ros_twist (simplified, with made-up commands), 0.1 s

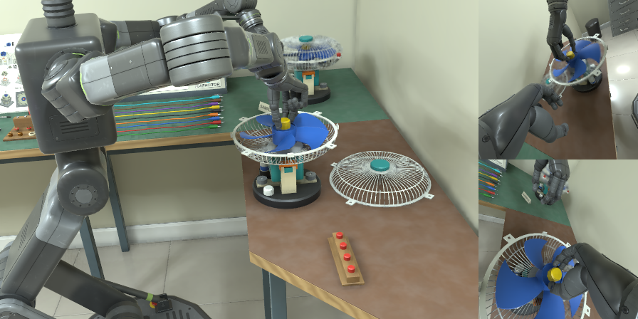R 463 -141 199, 0 0 -100, 74 67 0, 31, tips 15 24 125, 24 69 126, 6 70 125, -10 40 66, -21 39 60. L 489 94 228, 0 0 -100, -37 93 0, 37, tips 15 -21 124, 24 -72 125, 6 -73 125, -10 -40 66, -21 -39 60. Camera 110 -1194 688, 19 86 -47, 96 -26 -7

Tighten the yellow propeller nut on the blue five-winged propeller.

right_twist: {linear: {x: 0.000, y: 0.000, z: 0.000}, angular: {x: 0.00, y: 0.00, z: 0.00}}
right_gripper: {position: 0.009}
right_thumb: {thumb_x: 0.001, thumb_y: 0.016, thumb_z: 0.000}
right_index: {index_x: 0.000, index_y: -0.021, index_z: 0.001}
right_middle: {middle_x: 0.000, middle_y: -0.017, middle_z: 0.000}
right_ring: {ring_x: 0.000, ring_y: 0.000, ring_z: 0.000}
right_little: {little_x: 0.000, little_y: 0.000, little_z: 0.000}
left_twist: {linear: {x: 0.000, y: 0.000, z: 0.000}, angular: {x: 0.00, y: 0.00, z: 0.00}}
left_gripper: {position: 0.037}
left_thumb: {thumb_x: 0.000, thumb_y: 0.000, thumb_z: 0.000}
left_index: {index_x: 0.000, index_y: 0.000, index_z: 0.000}
left_middle: {middle_x: 0.000, middle_y: 0.000, middle_z: 0.000}
left_ring: {ring_x: 0.000, ring_y: 0.000, ring_z: 0.000}
left_little: {little_x: 0.000, little_y: 0.000, little_z: 0.000}
